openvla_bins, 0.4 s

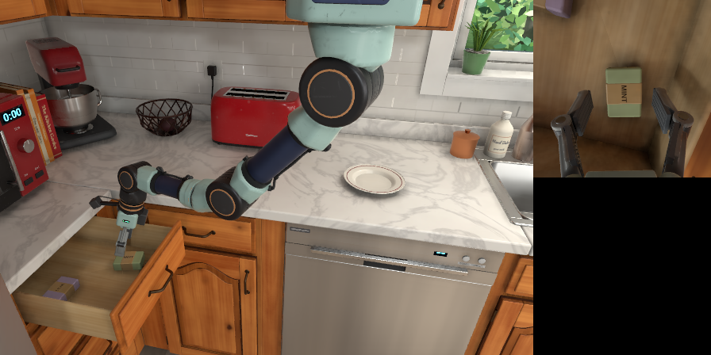R -414 192 1110, -32 84 45, -7 -49 87, 70. Camera 800, 1 -87 -50

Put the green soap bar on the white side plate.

127 161 148 129 130 130 186
